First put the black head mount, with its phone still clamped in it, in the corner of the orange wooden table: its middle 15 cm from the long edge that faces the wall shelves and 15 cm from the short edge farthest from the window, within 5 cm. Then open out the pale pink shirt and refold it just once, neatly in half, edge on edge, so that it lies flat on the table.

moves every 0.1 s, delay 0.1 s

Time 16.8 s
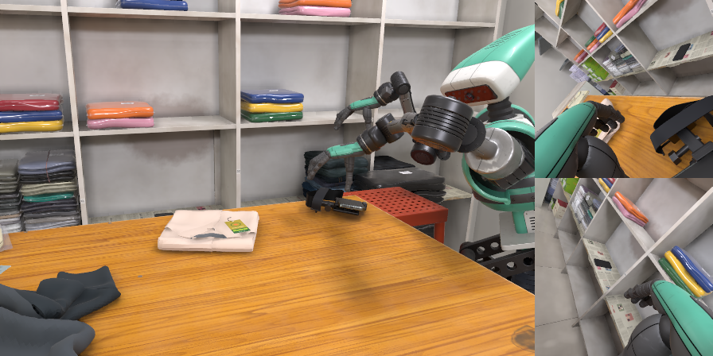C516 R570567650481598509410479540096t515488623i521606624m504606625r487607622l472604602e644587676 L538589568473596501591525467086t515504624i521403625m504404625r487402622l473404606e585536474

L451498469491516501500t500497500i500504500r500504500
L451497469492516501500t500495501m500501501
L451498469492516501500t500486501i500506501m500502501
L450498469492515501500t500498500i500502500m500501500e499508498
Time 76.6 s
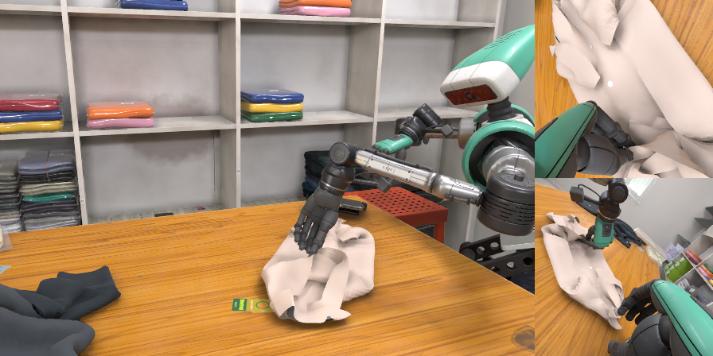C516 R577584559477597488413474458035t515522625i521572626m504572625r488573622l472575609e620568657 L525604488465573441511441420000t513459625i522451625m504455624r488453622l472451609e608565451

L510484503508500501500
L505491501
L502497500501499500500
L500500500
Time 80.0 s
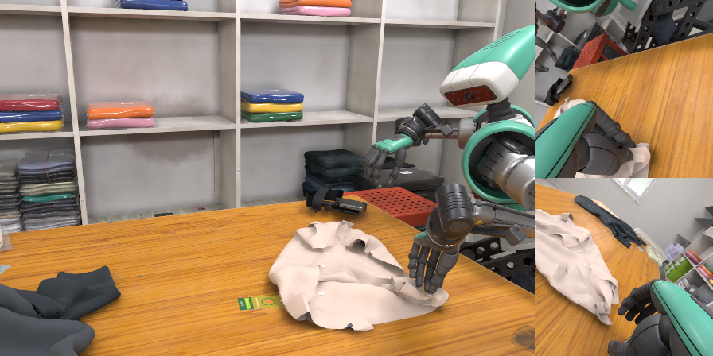C516 R577584559477597488413474458035t515522625i521572626m504572625r488573622l472575609e620568657 L578607454487599504468500405000t513458624i522451625m504455624r488453622l472451609e650579448

R497501495498502499500t500495500i500505500m500505500r500505500l500504500
R492505486494506498500l500505500
R487508477490509497500
R484509472487512496500m500502500
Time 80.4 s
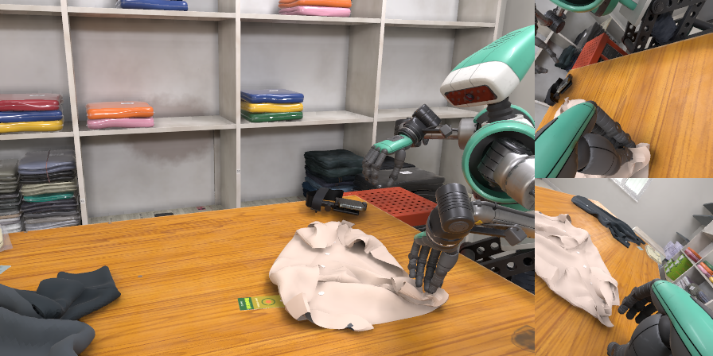C516 R575585555478596485411473464044t514518625i521576626m504576625r488577622l472579609e618571652 L578607454487599504468500405000t513458624i522451625m504455624r488453622l472451609e650579448

R483509470486513495500
R483510469486513495500
R483511469486513496500e493507474
R483510469485513496500e493495477
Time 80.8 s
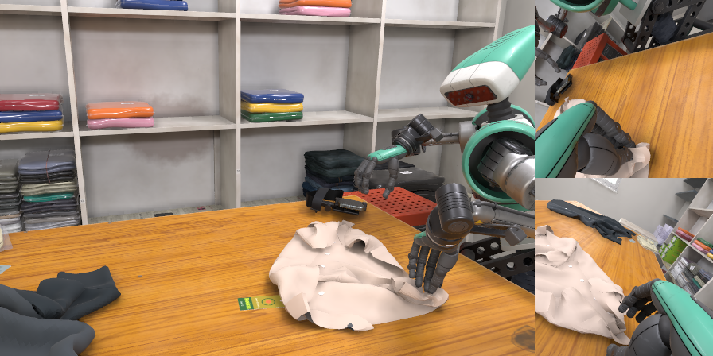C516 R568588544480594472405475482045t514517625i521577626m504578625r488577622l472580609e615576643 L578607454487599504468500405000t513458624i522451625m504455624r488453622l472451609e650579448

R483510470485513496500e493487478
R483510470485513496500e493486477
R482510470486513496500e493487474
R483510469486513495500e495496471
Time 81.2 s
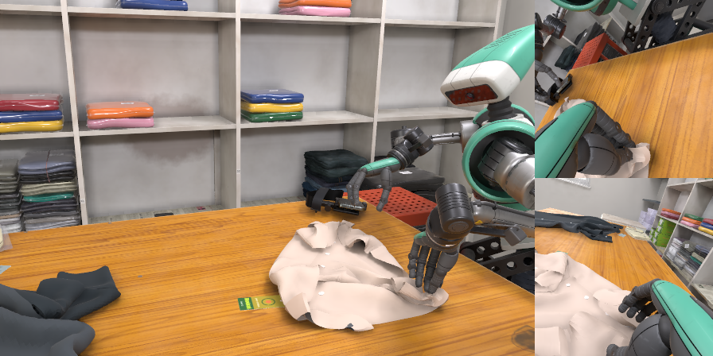C516 R560593530479587455402480508045t514517625i521577626m504578625r488578622l472580609e611571631 L578607454487599504468500405000t513458624i522451625m504455624r488453622l472451609e650579448

R484512471487512496500e498507470
R487514474488510497500e500513473
R489518478492507498500
R491521482
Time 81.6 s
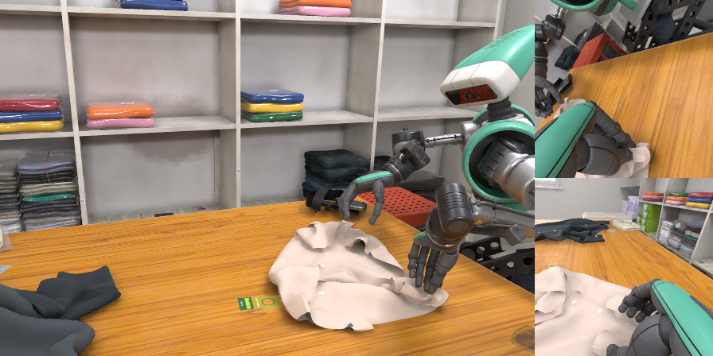C516 R554598518475579444404488526045t514517625i521577626m504578625r488578622l472580609e610575620 L578608454487599504468500405000t513458624i522451625m504455624r488453622l472451609e650579448

R493522485499501500500
R496522488
R498519492
R499515497
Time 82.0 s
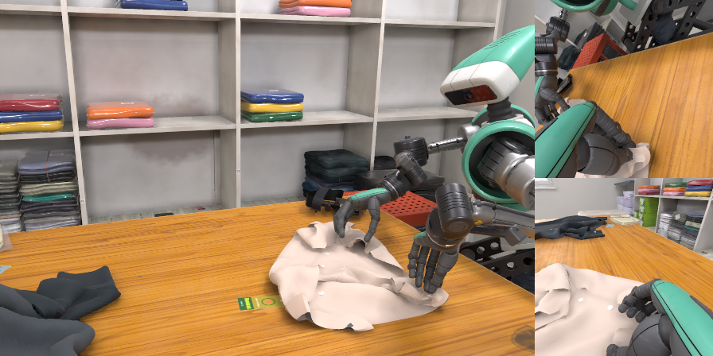C516 R551607512475578443404489528045t514517625i521577626m504578625r488578622l472580609e611579614 L578607454487599504468500405000t513458624i522451625m504455624r488453622l472451609e650579448

R499510500
hold
Rt500499500
hold
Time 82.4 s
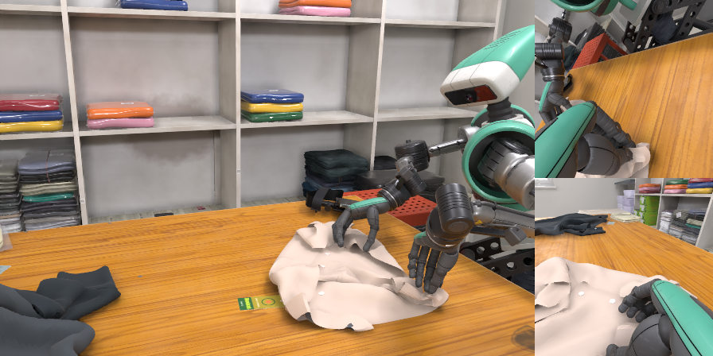C516 R550611512475578443405489528046t515516625i521577626m504578625r488578622l472580609e612580614 L578608454487599504468500405000t513458624i522451625m504455624r488453622l472451609e650579448

Rt500499499
R502500501t500500499e499497502
R504500503e499497504
R504500504t500505500i500494500m500495500r500495500l500496500
hold
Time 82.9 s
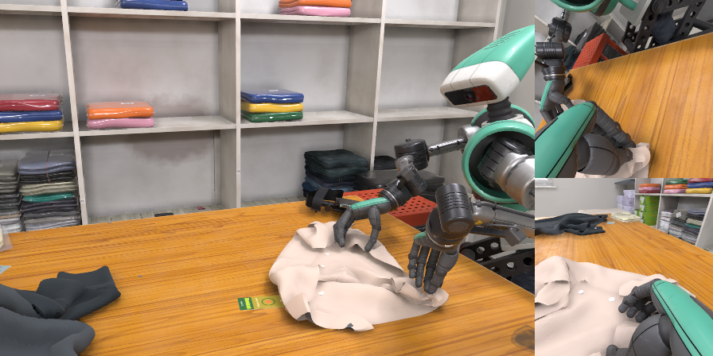C516 R551611513475578443405489528045t515517624i521576626m504577625r488577622l472579609e612580615 L578607454487599504468500405000t513458624i522451625m504455624r488453622l472451609e650579448

Ri500494499m500495500r500495500l500496500
Rt500504500i500494499m500495500r500495500l500495500
Ri500495500m500495500r500495500
Rt500504500m500495500r500495500l500495500
